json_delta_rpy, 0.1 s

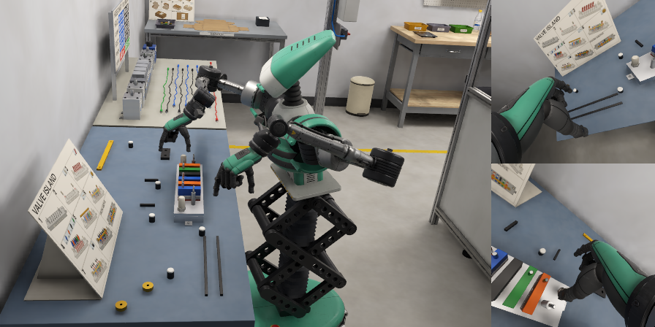R 471 -81 127, -1 1 -100, 98 -19 -1, 59, tips 15 -3 124, 15 97 126, 7 44 74, -10 40 66, -22 39 60. L 379 424 222, 0 0 -100, -100 -1 0, 59, tips 15 3 125, 15 -97 125, 6 -44 74, -10 -40 66, -21 -39 59. Base. Camera 713 1592 897, -27 -86 -44, -96 26 7

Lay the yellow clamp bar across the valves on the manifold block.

{"right": {"position": {"x": 17.5, "y": -17.2, "z": -6.7}, "rotation": {"roll": 0.0, "pitch": 0.1, "yaw": -0.2}}, "left": {"grip": 0.61}}
